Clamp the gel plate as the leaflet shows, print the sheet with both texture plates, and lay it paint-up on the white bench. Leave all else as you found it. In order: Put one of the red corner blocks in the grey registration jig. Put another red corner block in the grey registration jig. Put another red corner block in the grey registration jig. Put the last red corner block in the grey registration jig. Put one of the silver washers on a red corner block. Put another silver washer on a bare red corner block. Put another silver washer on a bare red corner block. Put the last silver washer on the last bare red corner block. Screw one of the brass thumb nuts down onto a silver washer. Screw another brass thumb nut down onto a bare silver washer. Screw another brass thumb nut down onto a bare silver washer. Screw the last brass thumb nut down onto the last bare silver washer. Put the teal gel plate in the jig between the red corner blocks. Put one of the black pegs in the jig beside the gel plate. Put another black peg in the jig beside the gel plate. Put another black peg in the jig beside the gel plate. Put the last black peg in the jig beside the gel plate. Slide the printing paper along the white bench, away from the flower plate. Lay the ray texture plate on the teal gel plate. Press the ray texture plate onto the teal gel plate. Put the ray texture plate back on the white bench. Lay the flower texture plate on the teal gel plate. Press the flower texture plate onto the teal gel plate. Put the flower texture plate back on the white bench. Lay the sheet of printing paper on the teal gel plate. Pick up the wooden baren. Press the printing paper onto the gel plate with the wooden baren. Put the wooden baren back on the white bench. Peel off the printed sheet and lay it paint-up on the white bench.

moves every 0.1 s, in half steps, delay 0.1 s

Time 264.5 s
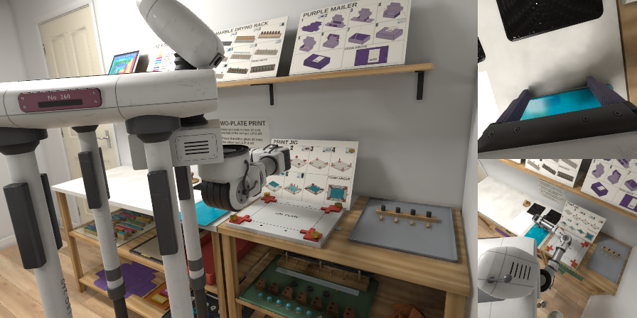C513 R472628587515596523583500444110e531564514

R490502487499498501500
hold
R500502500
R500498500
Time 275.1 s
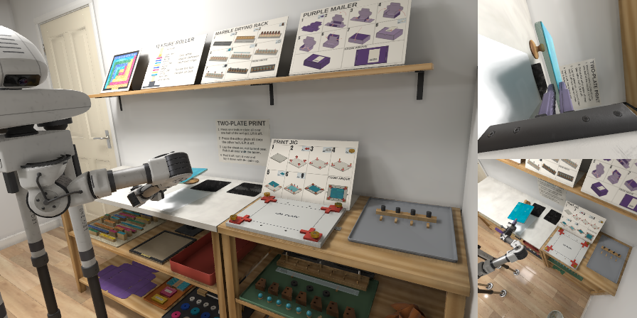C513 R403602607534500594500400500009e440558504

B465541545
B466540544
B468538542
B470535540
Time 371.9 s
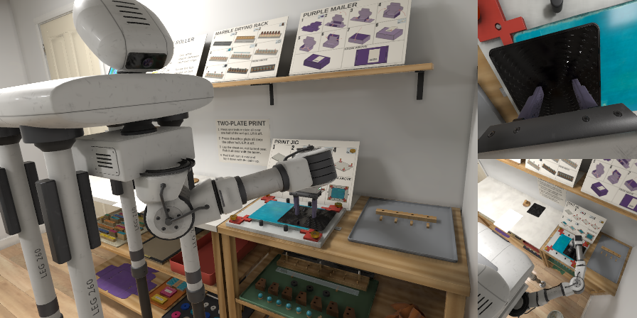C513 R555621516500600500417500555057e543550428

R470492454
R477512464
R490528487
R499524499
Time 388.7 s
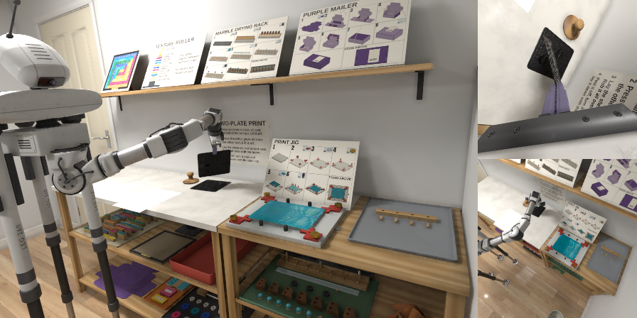C513 R469578630495586551490449585001e437539517

R623512487501572499500
R621512487501572499500
R621512487501572499500
R612510487501566499500
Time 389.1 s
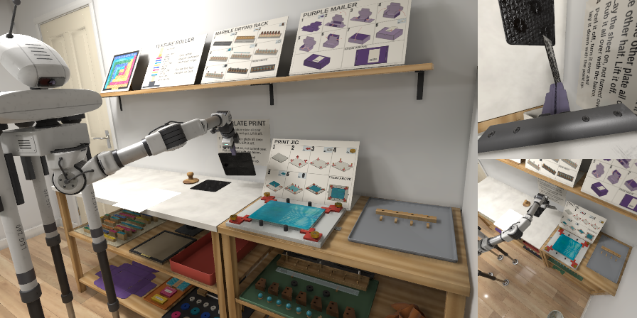C513 R498581627525585547539447575001e436538522

R570506492500542500500
R524502496500516500500
hold
hold
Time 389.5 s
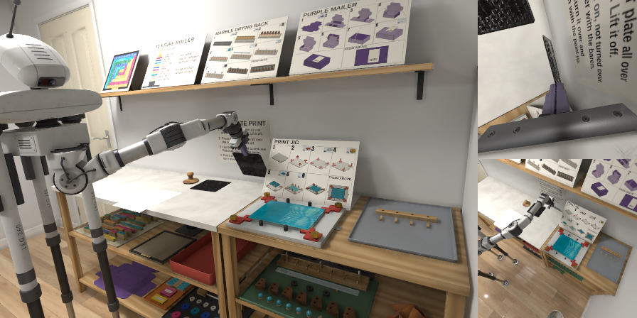C513 R504581626530585543549447570001e434539527

hold
hold
hold
R496516498504500496500
R492534494507500493500
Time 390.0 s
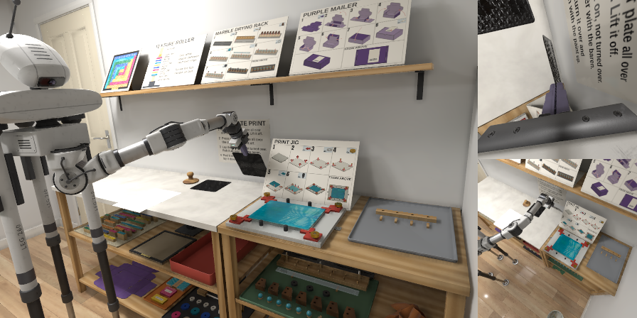C513 R504582626531584544548446569001e435538526

R490542490510500493500
R492540491510500493500
R490540493510500493500
R489540491510498493500
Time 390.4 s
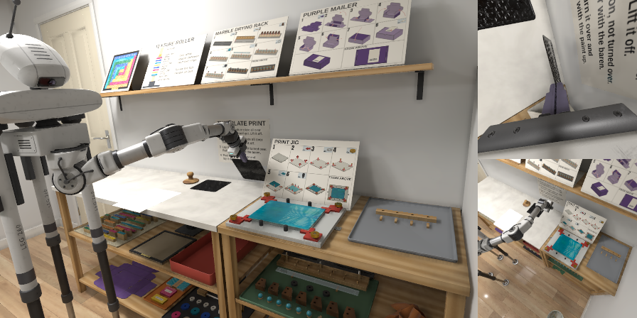C513 R502591624536579550545439565001e438539516

R490540490510498493500
R490538490509500495533
R493524496506500497500
hold
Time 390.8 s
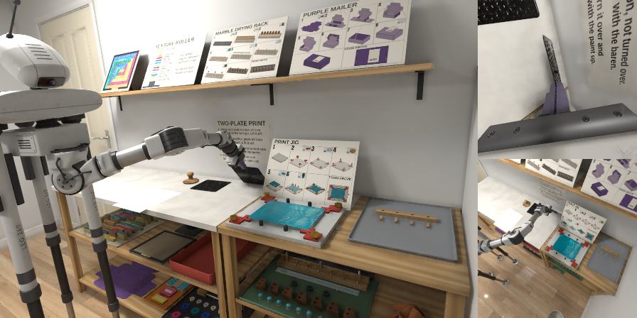C513 R500598623538574555542433561013e439540510

hold
hold
hold
R497504497501500499500
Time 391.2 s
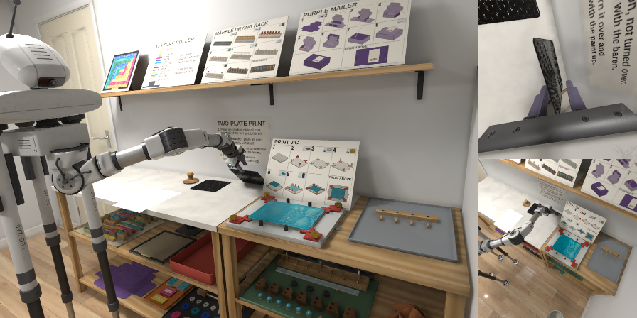C513 R500598623538574555542433561034e439540510

R490520487504500496500
R484538474509500495500
R481550471507500496500e501492469
R481556474
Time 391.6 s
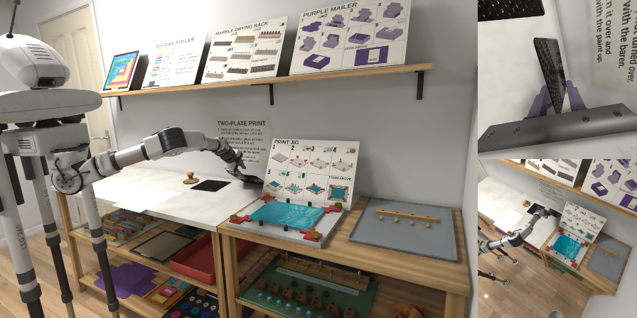C513 R497607618541571558540429558034e439539504

R482556478499500501500
R486556480494500506500
R489552486490500507500
R492548488488500508500
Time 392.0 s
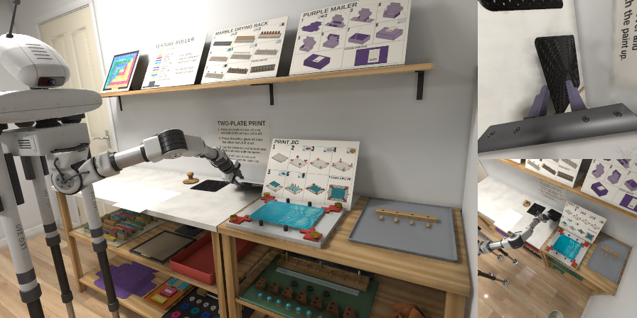C513 R494619614538575554543434561034e440542503

R492540488490500507500
R490532487491500505500
R486518483
R485506481
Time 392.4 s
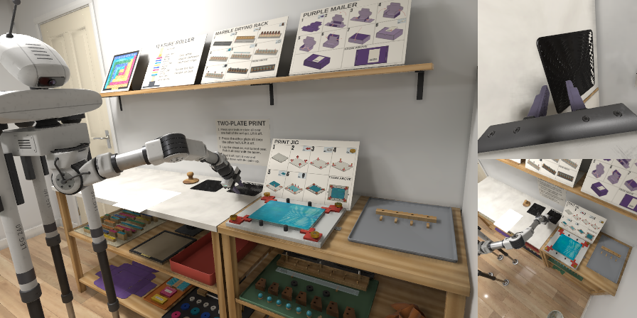C513 R492624611536578551545438564034e440544504

R490500487
R497500494499500501500
R500500500
hold
